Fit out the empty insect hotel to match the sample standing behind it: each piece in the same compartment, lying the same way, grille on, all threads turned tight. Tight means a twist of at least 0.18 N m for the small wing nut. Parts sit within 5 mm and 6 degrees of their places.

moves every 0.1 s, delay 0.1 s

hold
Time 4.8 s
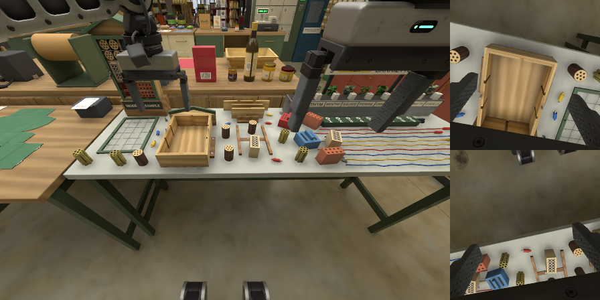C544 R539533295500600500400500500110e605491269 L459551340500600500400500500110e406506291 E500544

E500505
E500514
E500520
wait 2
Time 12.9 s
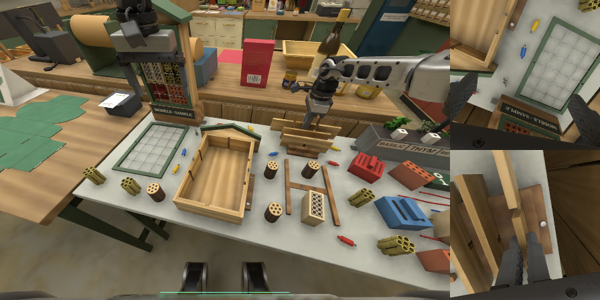C548 R578597366500600500523500597007e591523297 L459550341500600500400500500110e406504292 E500549

R496458498
R489458493500498500500
R474471484500489500500
R459486475500479500500
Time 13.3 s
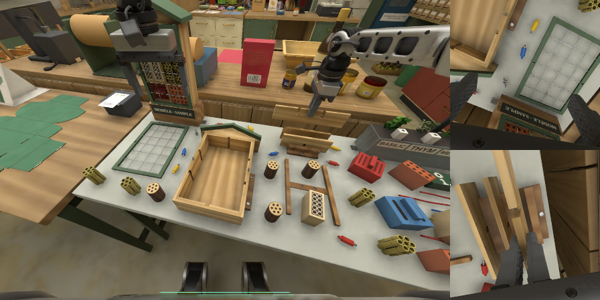C548 R575580364500600500522500598007e592513295 L459549341500600500400500500110e407504292 E500549

R450496471499473499500
R447499469499471500500
R445500468500470500500e493490501
R446500468500469501500e489491504
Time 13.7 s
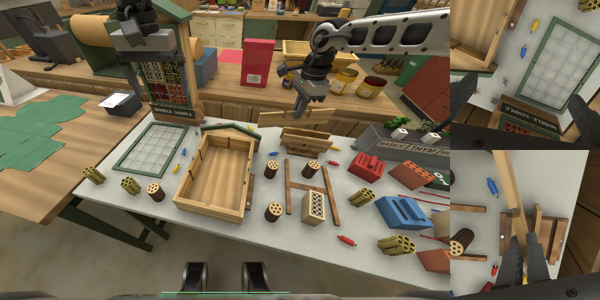C548 R555576352500600500485500599007e593508293 L459549341500600500400500500110e407504292 E500549

R446500468499467500500e484493507
R446500468499467500500
R446500468500467501500
R446500468500468501500
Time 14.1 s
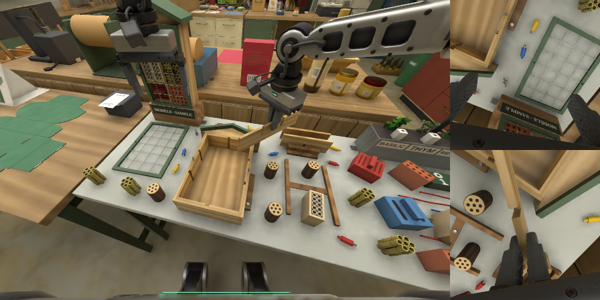C548 R532576338501600500441500581007e587504295 L459550341500600500400500500110e406504292 E500549

R446500468499469500500
R447500469499471500500e465497511
R453501472500476500500e466496508
R460501476500481501500
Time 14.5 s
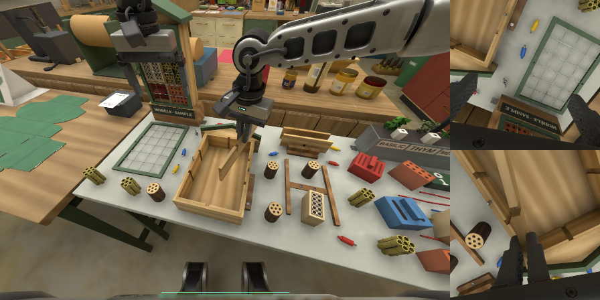C548 R509576325500600500411500545007e574504300 L459550341500600500400500500110e406504292 E500549

R471506482500486501500
R481511489500491500500
R491513495
R497512498
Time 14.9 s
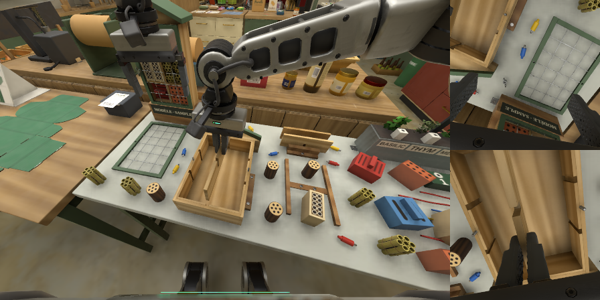C548 R495579317500600500403500524007e563504302 L459549341500600500400500500110e406504292 E500549

R500508500
hold
hold
hold
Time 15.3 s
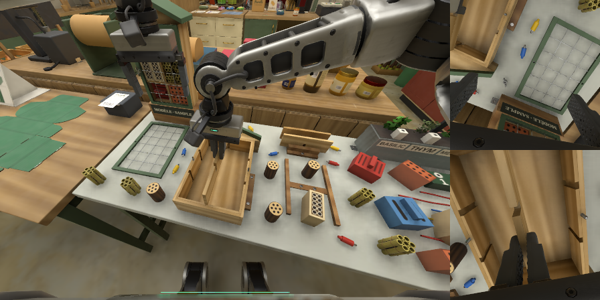C548 R495582316500600500403500523007e562506303 L459549341500600500400500500110e406504292 E500549

R501499500
R502498500499500500500
R502500499
R501503500
R500505500
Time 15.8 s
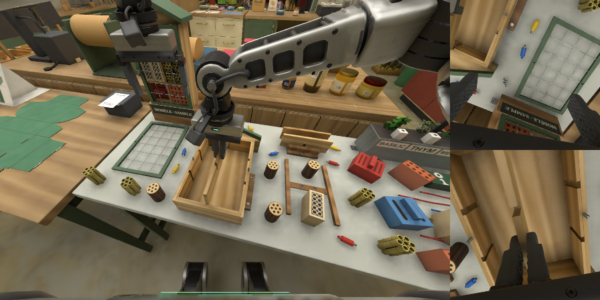C548 R495582316500600499403500523007e563506303 L459549341500600500400500500110e406504292 E500549

R500506500
R500506500
R500506500
R500504500
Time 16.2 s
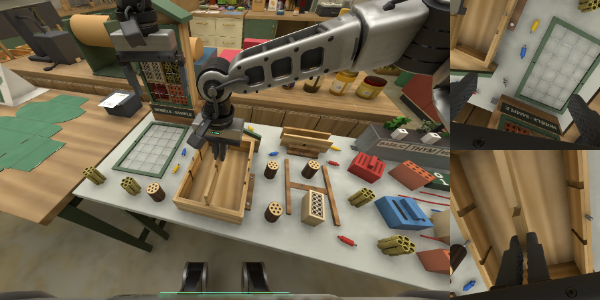C548 R495585316500600499403500523007e563507304 L459549341500600500400500500110e406504292 E500549

hold
hold
R500509500
R500518500
